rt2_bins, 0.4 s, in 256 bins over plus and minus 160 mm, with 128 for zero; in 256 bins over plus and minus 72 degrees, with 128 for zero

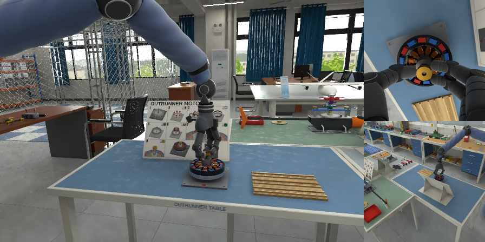R 43 -1056 85, 0 1 -100, 54 -84 -1, 25, tips 0 -26 159, 15 21 159, -15 23 160. Base. Camera -763 -633 441, 90 -36 -23, -38 -92 -4

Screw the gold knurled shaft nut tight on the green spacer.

0 127 127 127 128 128 208 213 128 128 128 128 128 128 128 128 128 128 128 128
